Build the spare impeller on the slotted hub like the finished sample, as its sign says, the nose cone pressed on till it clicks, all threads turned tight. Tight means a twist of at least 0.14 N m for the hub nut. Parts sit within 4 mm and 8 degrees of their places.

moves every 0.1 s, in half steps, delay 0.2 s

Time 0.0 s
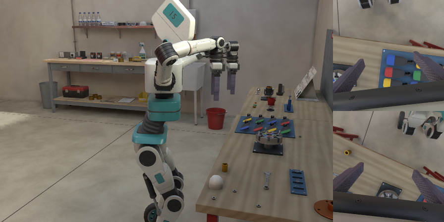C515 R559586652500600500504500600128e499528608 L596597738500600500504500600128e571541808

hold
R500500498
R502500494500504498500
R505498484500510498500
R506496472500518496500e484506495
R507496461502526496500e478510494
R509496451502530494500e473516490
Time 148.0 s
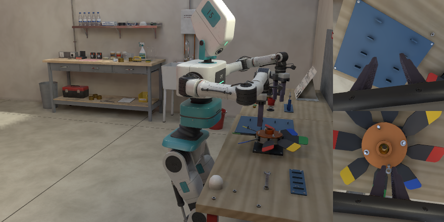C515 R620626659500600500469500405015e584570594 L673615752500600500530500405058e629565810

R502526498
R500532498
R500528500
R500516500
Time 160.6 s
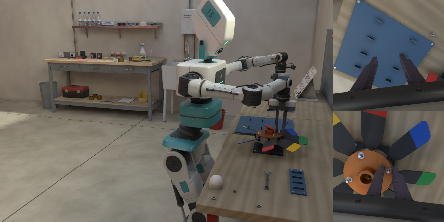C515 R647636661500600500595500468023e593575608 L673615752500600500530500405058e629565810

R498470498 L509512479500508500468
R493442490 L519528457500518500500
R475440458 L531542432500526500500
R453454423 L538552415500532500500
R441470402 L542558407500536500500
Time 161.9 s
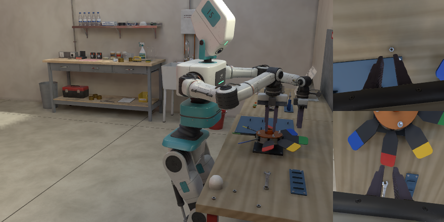C515 R618619615501600500595499468023e560569575 L693647708499600501470500405026e651574771

R435488398e404490477
R435488398 Le500490504
R437488400
R444488408
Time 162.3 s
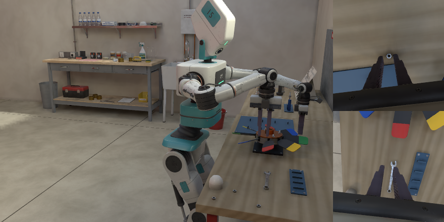C515 R604617593501600500595500468023e538568568 L694653706499600500468500405026e651578767

R450490419
R464492442
R478496465
R491498483
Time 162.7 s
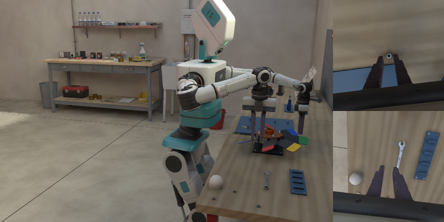C515 R592614574500600501595500468023e521568567 L694653706500600500469500405026e651576768

hold
R500500500
hold
L502502500500496500500
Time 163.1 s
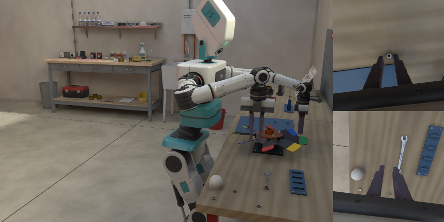C515 R590614570500600500595500468023e518568567 L694653706500600500469500405026e651576768

L502508498500472500500
L502516496500452500500
L502524496500458500500
L502526498500476500474
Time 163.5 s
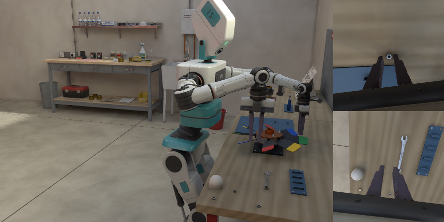C515 R590614571500600500595500468023e518568567 L694654706500600500482500402026e651577767

L502518500
L500506500500498498500
hold
hold
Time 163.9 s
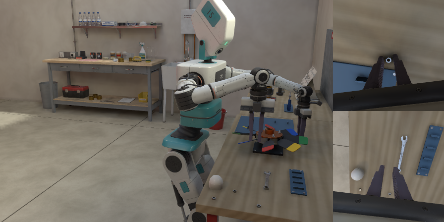C515 R590614571500600500595500468023e518568567 L694659706500600500498500400014e651579766

hold
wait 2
L498468498
L492434497500498500500
L473416484500490500500
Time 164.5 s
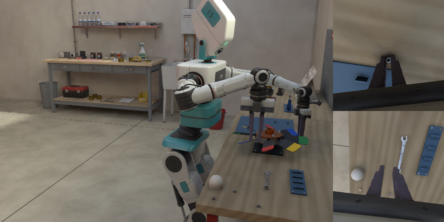C515 R590614571500600500595500468023e518568567 L694658706500600500498500400012e651579766

L450416471500480502500
L429430463500474502500
L415446456500470502500
L408456450500468502500
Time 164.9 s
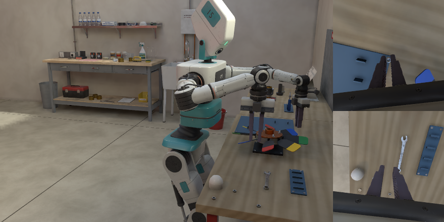C515 R590614571500600500595500468023e518568567 L686640701501600500509500400012e652572768

L406462448500466502500
L406466450500466502500
L406466450500466502500
L406464450500466502500
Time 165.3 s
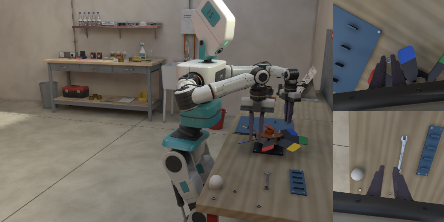C515 R590614571500600500595500468023e518568567 L666631691501600500533500406012e652568766

L404466448500464502500
L406470448500464500500
L410480450500466500500
L433506465500476502500
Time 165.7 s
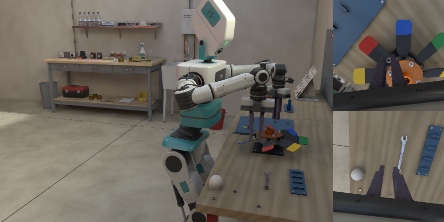C515 R590614571500600500595500468023e518568567 L645623680501600500556500417012e653565756

L461528481500486502500
L483526491
hold
hold
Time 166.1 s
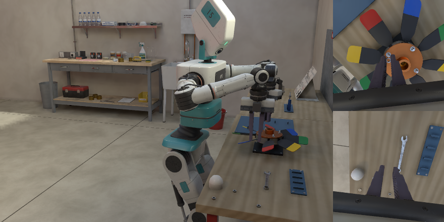C515 R590614571500600500595500468023e518568567 L632625673500600501568500427012e652564745

hold
hold
L500514500
L500526500
L502530502
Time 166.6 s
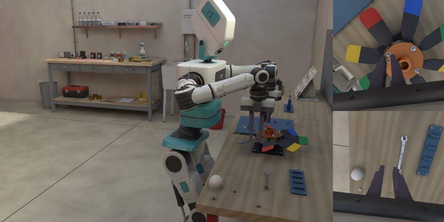C515 R590614571500600500595500468023e518568567 L632626673500600500568500427012e652564745

L502528502
L500518500
hold
hold
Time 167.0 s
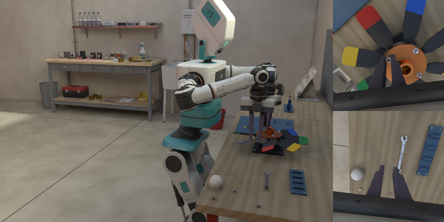C515 R590614571500600500595500468023e518568567 L633632673500600501568500427012e652567745

hold
L500502500
L500506500
L500510502
L500512502
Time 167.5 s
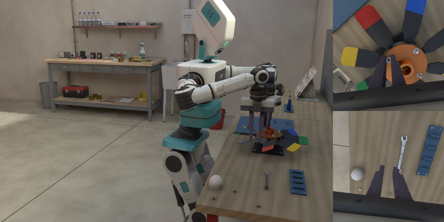C515 R590614571500600500595500468023e518568567 L632633673500600501568500427012e652568745

L500512500
L500512500
hold
L500500500
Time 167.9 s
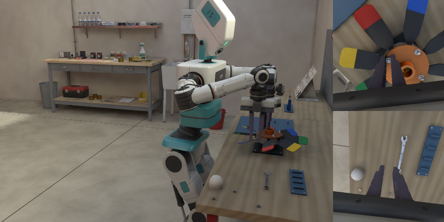C515 R590614571500600500595500468023e518568567 L632635673500600501568500427012e652569745

hold
hold
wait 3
L500500500500510500500
L500500500500550500500
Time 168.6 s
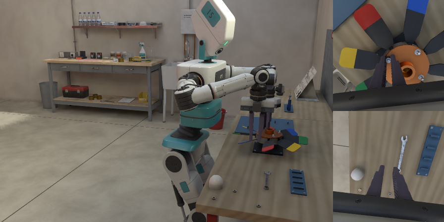C515 R590614571500600500595500468023e518568567 L632635673500600500568500427012e652569745

L500500498500592500500
L502500498500612500500
L502500498500616502500
L502500498500618502500
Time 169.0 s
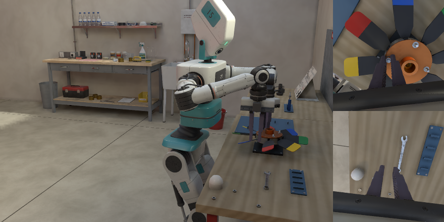C515 R590614571500600500595500468023e518568567 L632635673500600500538500407012e652569745

L502500498500618500500
L502500498500616500500
L502500498498616500500
L502500500498616500500
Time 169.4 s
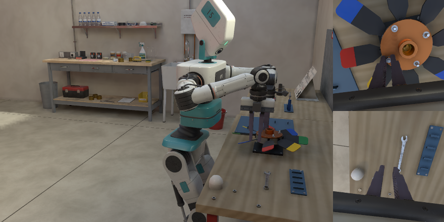C515 R590614571500600500595500468023e518568567 L632635673500600501452501412012e652570745

L502500500500616500500
L502500500500616500500
L502500500500618500500
L502500500500618500500e502492502
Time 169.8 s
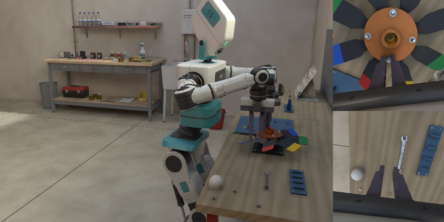C515 R590614571500600500595500468023e518568567 L632635673500600500402500481012e652570745

L502500500500616500500
L502500500500616500500
L502500500500616500500
L504500500500616500500
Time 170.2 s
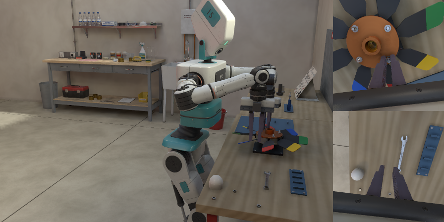C515 R590614571500600500595500468023e518568567 L632635673500600500423500564012e652570745

L504500500500616500500
L504500500500616500500
L504500500500618500500
L504500500500618500500
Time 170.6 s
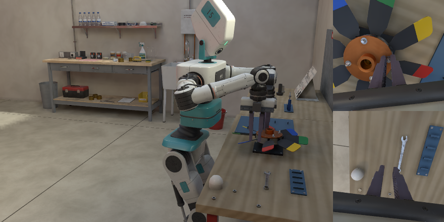C515 R590614571500600500595500468023e518568567 L632635673500600500501500600012e652570745

L504500500500616500500
L504500500500616500500
L504500498498608500510
L504500498498568500509
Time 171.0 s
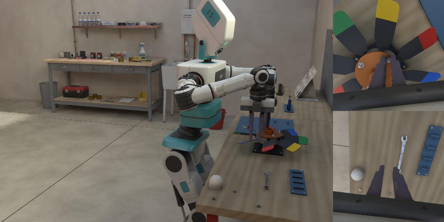C515 R590614571500600500595500468023e518568567 L632635673500600501578500562012e652571745

hold
hold
L500500500500492500500
L500500500500452500500
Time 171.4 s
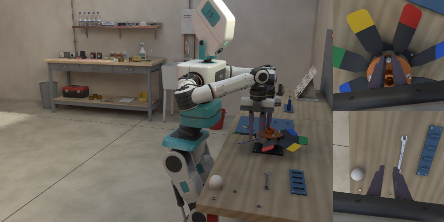C515 R590614571500600500595500468023e518568567 L632635673500600500599500515022e652571746

L500500500500408498500e502490500
L500500500500388500500
L500500500500386500500
L500500500500384500500
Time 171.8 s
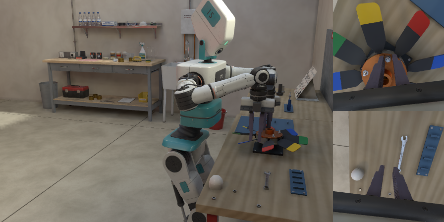C515 R590614571500600500595500468023e518568567 L633635673500600500587500549021e652570745

L500500500500384500500
L500500500500386500500
L500500500500386500500
L500500500500384500500
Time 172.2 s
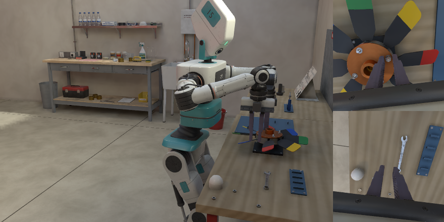C515 R590614571500600500595500468023e518568567 L633635673500600500519500598021e652570745

L500500500500384500500
L500500500500386500500
L500500498500386500500
L500500498500384500500
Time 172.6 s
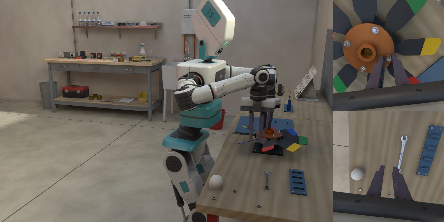C515 R590614571500600500595500468023e518568567 L633635673500600500437500578021e652570745

L500500500500384498500e502492502
L500500500500386498500
L500500500500386500500
L500500500500384500500
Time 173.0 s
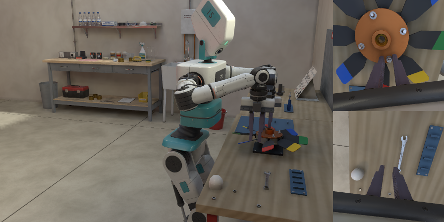C515 R590614571500600500595500468023e518568567 L633635673500600500400500502021e652570745

L500500502500384500500
L500500500500386500500
L500500500500386500500
L500500500500384498500
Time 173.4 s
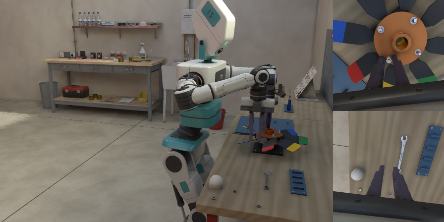C515 R590614571500600500595500468023e518568567 L633635673500600500435500424021e652570745

L500500500500384498500
L500500500500386500500
L500500500500394500479
L500500500500434500500e500496498
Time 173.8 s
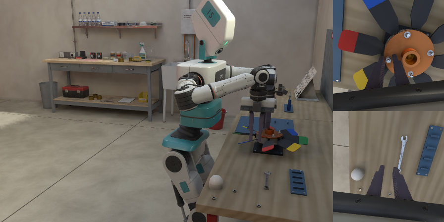C515 R590614571500600500595500468023e518568567 L633635673500600500516500401021e652570745

L498500500500476500500
hold
L502500498
hold
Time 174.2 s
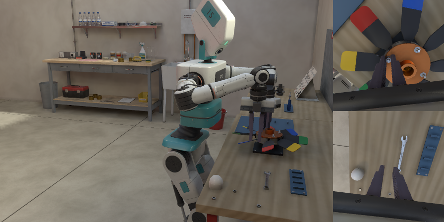C515 R590614571500600500595500468023e518568567 L632635673500600500563500422012e652570745

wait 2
L502500498500550500500
L502500498500598500500
L502500498500614500500
L502500498498616500500
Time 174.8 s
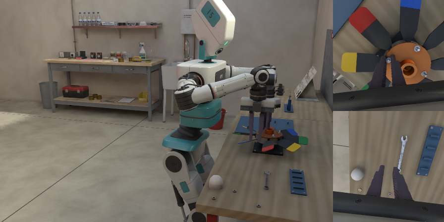C515 R590614571500600500595500468023e518568567 L632635673500600501551501414012e652570745

L502500498498616500500
L502500500500614500500
L502500500500614500500
L502500500500616500500
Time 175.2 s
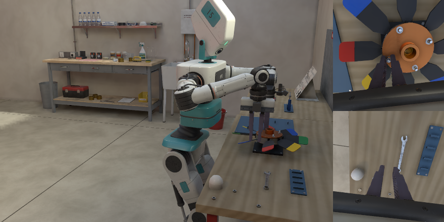C515 R590614571500600500595500468023e518568567 L632635673500600500467500406012e652570745

L502500500500616500500
L502500500500614500500e502492502
L502500502500614500500
L502500502500614500500
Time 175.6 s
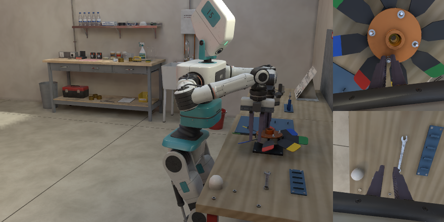C515 R590614571500600500595500468023e518568567 L632635673500600500406500465012e652571745

L504500502500616500500
L504500502500616500500
L504500502500614500500
L504500500502614500500
